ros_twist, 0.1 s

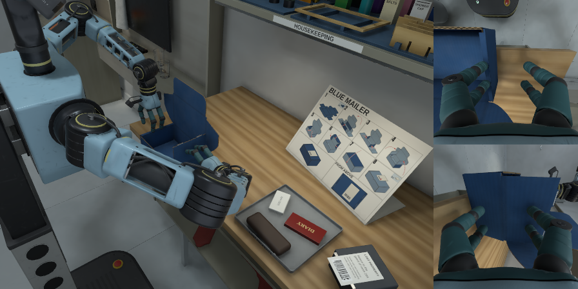R 404 -138 944, -1 96 -30, 0 30 96, 67, tips 19 -41 131, 19 42 131, -19 43 131, -19 -42 131. L 399 149 940, 0 -5 -100, -1 100 -5, 56, tips 19 36 131, 19 -37 131, -19 -37 131, -19 36 131. Base. Camera -59 -806 1642, 51 61 -61, 79 -61 4

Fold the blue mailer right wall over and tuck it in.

right_twist: {linear: {x: 0.000, y: 0.000, z: 0.000}, angular: {x: 0.00, y: 0.00, z: 0.00}}
right_gripper: {position: 0.067}
right_thumb: {thumb_x: 0.000, thumb_y: 0.000, thumb_z: 0.000}
right_index: {index_x: 0.000, index_y: 0.000, index_z: 0.000}
right_middle: {middle_x: 0.000, middle_y: 0.000, middle_z: 0.000}
right_ring: {ring_x: 0.000, ring_y: 0.000, ring_z: 0.000}
left_twist: {linear: {x: 0.000, y: 0.000, z: 0.000}, angular: {x: 0.00, y: 0.00, z: 0.00}}
left_gripper: {position: 0.057}
left_thumb: {thumb_x: 0.000, thumb_y: 0.000, thumb_z: 0.000}
left_index: {index_x: 0.000, index_y: 0.000, index_z: 0.000}
left_middle: {middle_x: 0.000, middle_y: 0.000, middle_z: 0.000}
left_ring: {ring_x: 0.000, ring_y: 0.000, ring_z: 0.000}
cmd_vel: {linear: {x: 0.000, y: 0.000}, angular: {z: 0.00}}
